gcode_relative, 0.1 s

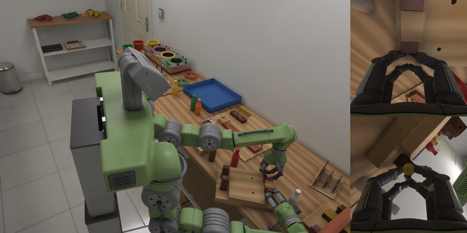R 588 -169 77, 24 94 -25, -63 35 70, 19, tips 18 -17 145, 18 18 145, -18 5 143, -18 -5 143. L 634 -57 68, -1 1 -100, -89 46 1, 6, tips 18 11 144, 18 -11 145, -18 -4 146, -18 5 145. Base. Camera -41 -665 961, 25 76 -59, 96 -29 4

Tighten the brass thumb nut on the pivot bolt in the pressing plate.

T1 G91 G1 X-2.8 Y1.0 Z1.6 A-5.1 B-8.8 C0.5 S19.0
T1 M100 (thumb) 0.0 -4.4 1.2
T1 M100 (index) 0.0 5.5 1.5
T1 M100 (middle) 0.0 4.5 1.5
T1 M100 (ring) 0.0 -4.7 1.7
T2 G91 G1 X0.0 Y0.0 Z0.0 A0.0 B0.0 C0.0 S0.0
